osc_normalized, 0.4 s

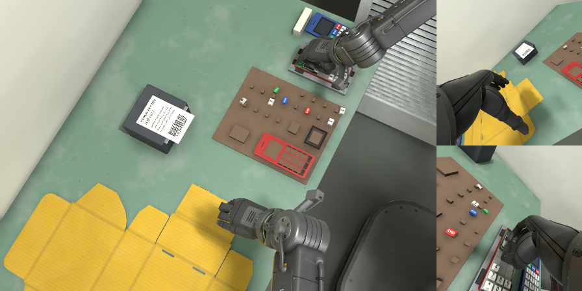R 529 -234 850, -6 -2 -100, 99 -8 -6, 0, tips 14 29 90, 16 48 91, 6 36 58, -8 34 52, -18 33 47. L 484 176 1011, 0 0 -100, -100 0 0, 81, tips 13 10 103, 18 -89 104, 3 -90 105, -11 -90 102, -24 -88 86. Camera 378 309 2010, 22 -22 -95, -88 -47 -9

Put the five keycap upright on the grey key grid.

[-0.151, -0.107, -0.108, -0.001, 0.012, 0.030, 0.99, 0.000, 0.000, 0.000, 0.000, 0.000, 0.000, 0.000, 0.000, 0.000, 0.000, 0.000, 0.000, 0.000, 0.000, 0.000, 0.000, -0.003, 0.001, 0.000, 0.000, 0.000, -1.00, 0.000, 0.000, 0.000, 0.000, 0.000, 0.000, 0.000, 0.000, 0.000, 0.000, 0.000, 0.000, 0.000, 0.000, 0.000]
